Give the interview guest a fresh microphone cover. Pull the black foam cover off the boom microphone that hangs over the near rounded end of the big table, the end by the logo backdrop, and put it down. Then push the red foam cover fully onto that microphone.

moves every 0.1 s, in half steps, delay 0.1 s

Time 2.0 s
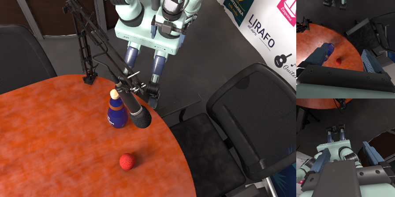C563 R455697467500600500406500533094e453673534 L527697412500600500594500467094e562677465

hold
R517504475493506502500 L505508491500516510500
R543510434481518508500 L510520478500542526500
R568516398470528509500 L520530462497564539500
R580518382464532509500 L522536454495572545500
R580516379461534507500 L519538445489568548500
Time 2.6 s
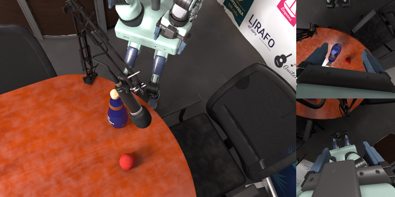C563 R464699453494599486411501546094e452673527 L530701406481598502578516439094e568677466

R578514378457534506500 L512538440485562550500
R573510372452532502500 L509540432481556552500
R570504366448528504500 L506542423474550554500
R563498363443526503500 L500546415469544554500
R557494360442522505500 L496546409462540557500
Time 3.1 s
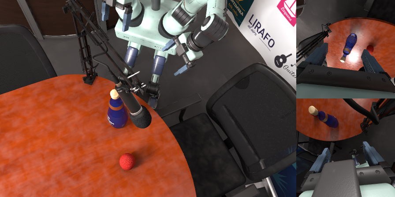C563 R480701426484588456424517562094e451676510 L531710391446584503537527411094e572680461

R552490360439518505500 L491546403456534557500
R548488356438514506500 L489544396451530561500
R543486355435512507500 L484544389445524561500
R540486355435508507500 L480544386438518563500
R535486356437504508500 L472540385433510564500
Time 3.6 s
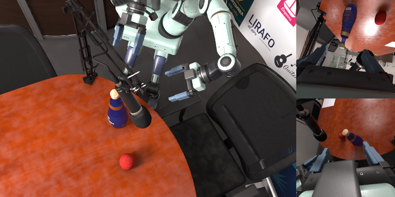C563 R490699395474559424430543557094e456681493 L529720368414551493508500400094e572690447

R529486356440500510500 L462536384430504564500
R519490356444498511500 L446526389431498563500
R511496357450496514500 L428518398434494559500
R504500387464494512500e523548434 L432506425449494546500
R502500434480496509500 L456500459
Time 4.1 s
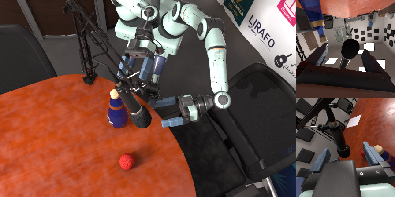C563 R495697364472524407425555537094e463690476 L518726345402502479518458411094e572710431

R498498477
L493494502497500503500
R497500500
L497500500
hold
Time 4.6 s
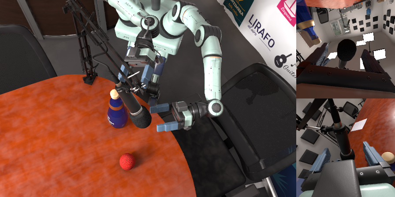C563 R495697361472520406424555534094e464692474 L516726343402497478521454413094e571712429

hold
hold
L499500502
hold
L500498503
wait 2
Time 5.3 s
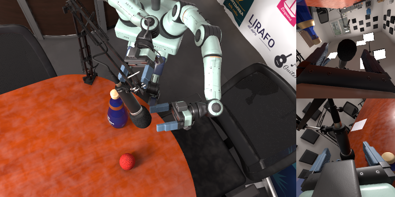C563 R495697361472520406424555534094e464692474 L516726344402496478521454413094e571712430

hold
R493502477500500500478 L478494495500500500496
R488506454 L455484492
R483510435 L435478488
R484510431 L433476487
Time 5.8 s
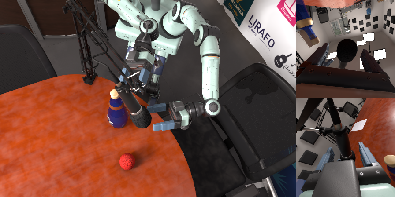C563 R493698355472520406424555534072e466695470 L510723343402496479521454413090e569712429

R486508432 L433478487
R486506437 L439478489
R490504456 L457484493
R495502478
L496498499
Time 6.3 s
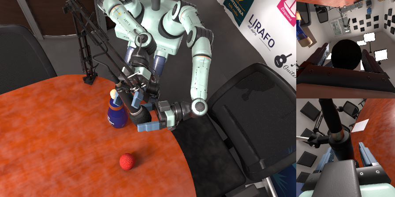C563 R490699343472520406424555534072e472703463 L498720341402497479521454413090e563713428

hold
hold
R498500499500500500460 L500502500500500500460
R500500500500500500460 L500500500500500500460
R500500500500500500460 L500500500500500500460
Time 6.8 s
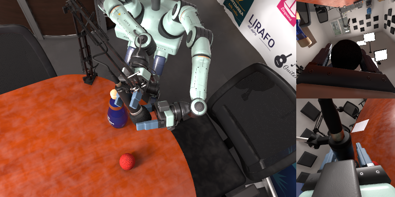C563 R490699343472520406424555534044e472703463 L498720341402496478521454413068e563714427

R500500500500500500490 L500500500500500500490
R500500500500500500490 L500500500500500500490
R500500500500500500490 L500500500500500500490
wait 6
L500500497
hold
hold
R502500501
hold
hold
L513522490
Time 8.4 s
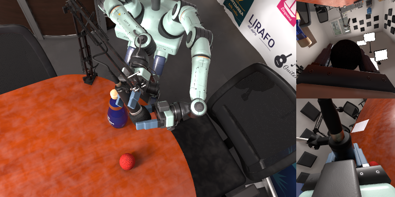C563 R490699343472520406424555534044e472703463 L498720341402496479521454413068e563714427

L524542483
L535560477
L535560477
L532560477
L530556478
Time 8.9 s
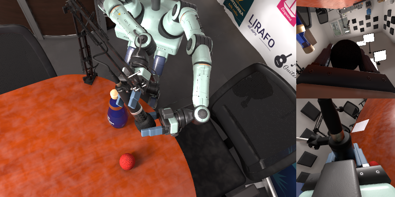C563 R491699343472520406424555534044e472703463 L504730336402497479521454413068e564724423

L521540486
hold
L501504498
hold
hold
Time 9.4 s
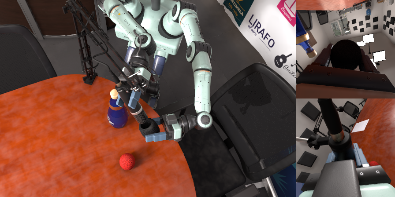C563 R491699343472520406424555534044e472703463 L507736334402496478521454413068e565729421

L507514488537492505500
L513528477575486509500e498480506
L520540470602480514500e498478506
L521544468608478516500e496484505
L521544468607474520500e499488504
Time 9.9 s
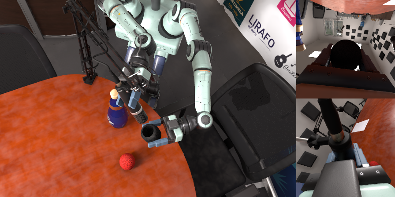C563 R490699343472520406424555534044e472702463 L510741330405503469531504405068e565726422

L522544469608472523500
L522544469605468526500
L522544469603466529500
L522544469602464534500
L523544472598462538500
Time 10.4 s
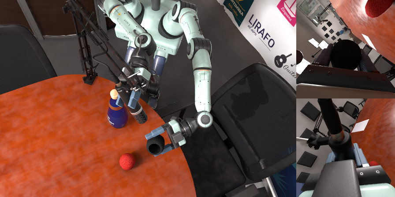C563 R490699343472520406424555534044e472703463 L515751323413515454541575447068e565725423

L523544472595458541500
L524544473594456543500
L524544473593454547500
L526544475591452550500
L526546475585450554500
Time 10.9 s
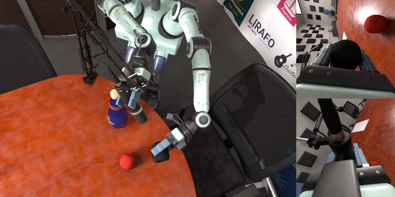C563 R490699343472520406424555534044e472703463 L520761317423525441515596522068e564724423

L525546476582448554500
L525548476580446557500
L523550478577444560500
L525554479572440564500e487502497
L525558482568438565500
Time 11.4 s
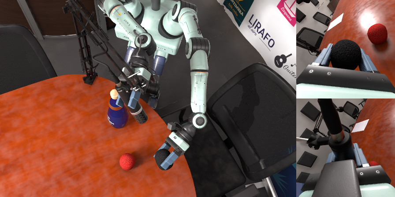C563 R490699343472520406424555534044e472703463 L525772312437533430458561567068e562724423

L524566483564438565500
L523574485559442561500
L519578490548450552500
L515576491535462539500
L508570496519476524500
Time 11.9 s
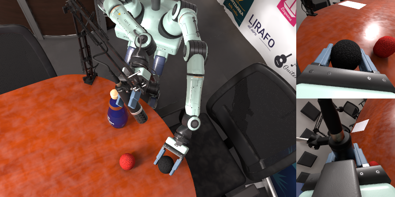C563 R490699343472520406424555534044e472703463 L530787309452540422416507554068e561729421

L504558498
L501536498
hold
L500504500
hold
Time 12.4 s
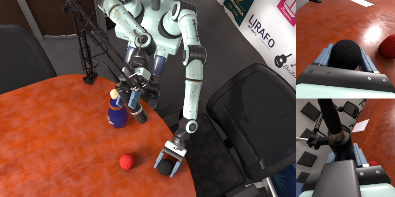C563 R491699343472520406424555534044e472703463 L530795309454540421414501550068e561734420

hold
L500504500501500498526
hold
hold
hold
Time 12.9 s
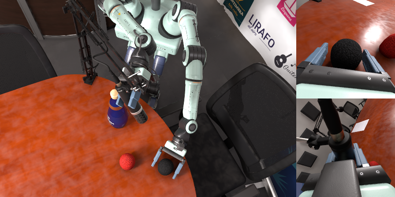C563 R491699343472520406424555534044e472703463 L530795309455541421413501550094e561734420

L502496504
L514480524
L526464547
L535450565500502500500
L527450571500504500500e524408537
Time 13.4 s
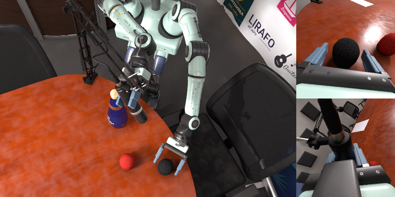C563 R490699343472520406424555534044e472703463 L534790315455541421413501550094e565724423

L500452567498510499500
L465456562498516496500
L425468548498524496500
L395480534498526496500
L377498518500526500500
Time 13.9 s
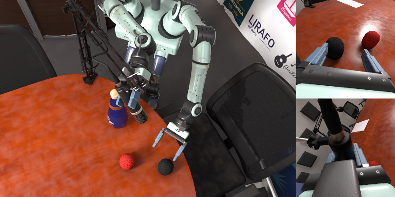C563 R490699343472520406424555534044e472703463 L526782327446541426420504560094e565711429

L371508506502522501500
L373520492505518504500
L382526484505512504500
L419520486503508505500
L459510493
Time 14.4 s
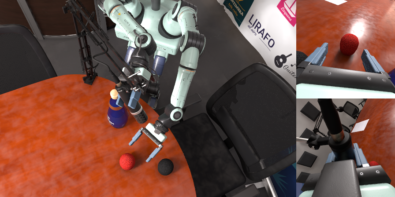C563 R491699343472520406424555534044e472703463 L499785326436541435429500570094e554720424

hold
L500500500500500500500
hold
hold
L486510486500500500489
L471522472
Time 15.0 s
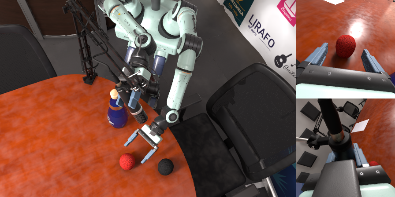C563 R490699343472520406424555534044e472703463 L498786325436541435429500570092e554721424

L459534462
L459536459
L460536457
L460532460
L470522473
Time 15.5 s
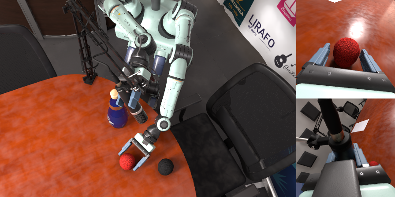C563 R491699343472520406424555534044e472703463 L489793316435541436429500571083e545739420

hold
hold
hold
hold
L501500498500500500468
hold
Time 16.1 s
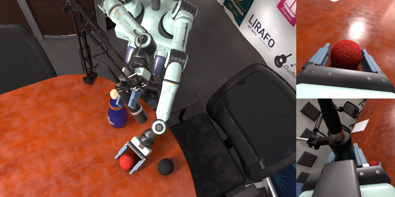C563 R490699343472520406424555534044e472703463 L487795315436541435429500571083e542743420

L500500500
hold
hold
hold
hold
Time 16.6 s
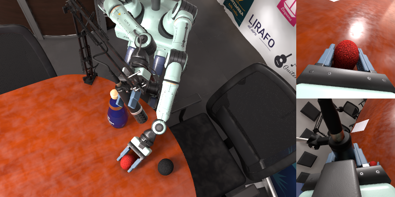C563 R490699343472520406424555534044e472703463 L487795315436541435429500571056e542743420

hold
hold
hold
L506470505502498504497
L514440511505498509500
L522410518517494527500
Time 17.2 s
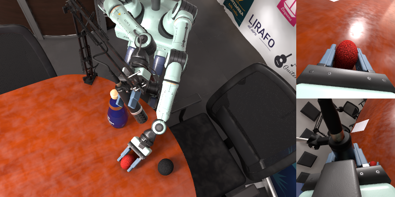C563 R490699343472520406424555534044e472703463 L488792315435540435429499570053e544738420

L526408521530490545500
L531410522544486567500
L534416522552484578500e546450509
L535422521557484585500
L535426521560486588500
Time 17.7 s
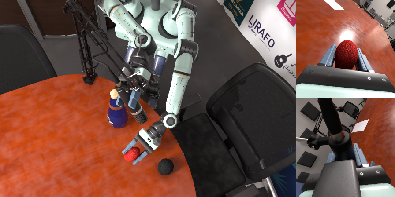C563 R490699343472520406424555534044e472703463 L494773320427528438434451557053e554724423

L536432519563488587500
L536434519563492587500
L535436518562494589500
L533436519562496589500
L533436519562500589500
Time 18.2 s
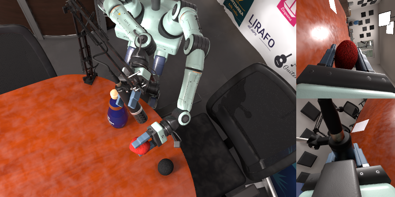C563 R490699343472520406424555534044e472703463 L502758324420504440482403516053e564720424

L530434520559504589500
L528432520558506591500
L524426522556508592500e527484511
L517416527555512591500e521476515
L510412529550514587500
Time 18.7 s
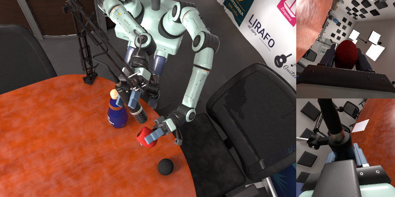C563 R490699343472520406424555534044e472703463 L508743329425477438548417473053e572717427

L504434521535510562500
L501466511
hold
hold
hold
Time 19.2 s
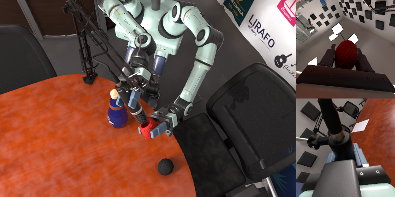C563 R490699343472520406424555534044e472703463 L509732332431464437570444456053e573714428

L495490503
L489480507
L485474509
L488480508
L489486507
L493488505
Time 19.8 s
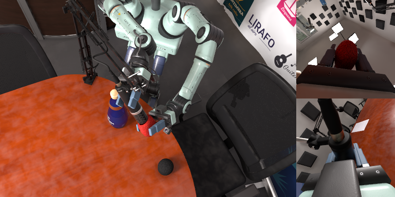C563 R490699343472520406424555534044e472703463 L506728334431464437570444456053e573711430

L495492503
hold
hold
L500498500
hold
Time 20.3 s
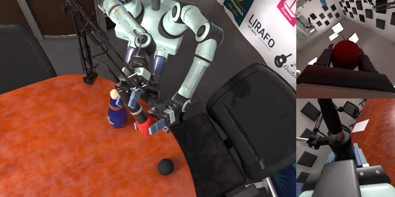C563 R490699343472520406424555534044e472703463 L506727334431464437570444456066e573711430

hold
L497494503
L493488505
L487476510
L483468512
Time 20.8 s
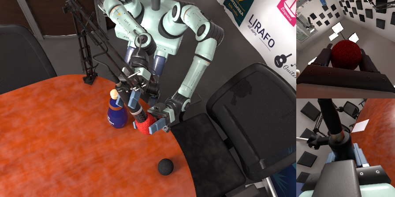C563 R490699343472520406424555534044e472703463 L505725335431464437570444456070e573709431

L479462514
L477462515
L481468513
L487474510
L489482507
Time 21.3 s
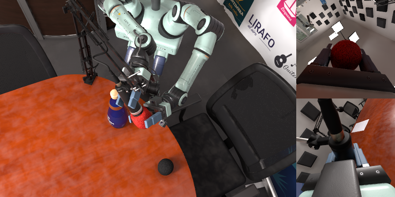C563 R490699343472520406424555534044e472703463 L501718338431464437570444456071e572705434

L492484506
L493488505
hold
L495492503499502502500
L495492503
hold
